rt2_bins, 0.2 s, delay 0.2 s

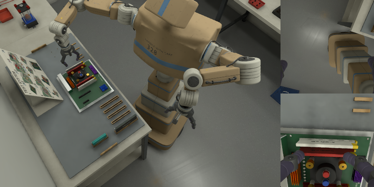R 291 -563 122, 1 1 -100, -94 35 0, 63, tips 0 -45 146, 0 34 147. L 369 254 360, 0 0 -100, 0 -100 0, 126, tips 0 75 146, 0 -74 147. Base. Camera 811 318 1388, -39 -26 -88, -54 84 0

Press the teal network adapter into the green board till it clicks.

0 128 128 128 128 128 128 184 128 136 128 128 128 128 128 128 128 128 128 128 0 128 128 128 128 128 128 128 129 128
